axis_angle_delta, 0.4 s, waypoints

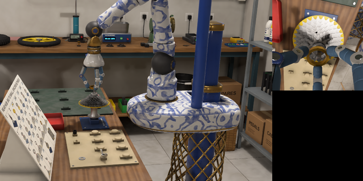R 388 27 174, 0 0 -100, -94 33 0, 37, tips 0 -26 146, 23 13 146, -23 13 147. Base. Camera 624 1814 689, -23 -93 -28, -97 22 4

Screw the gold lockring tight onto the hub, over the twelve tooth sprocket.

position: 0.0 -0.1 -1.0; rotation: -0.59 -0.80 -0.01 0.3; gripper: 2.2; thumb: 0.0 0.5 -0.2; index: -0.5 -0.3 -0.3; middle: 0.6 -0.4 -0.2
base: 0.0 0.0 0.0
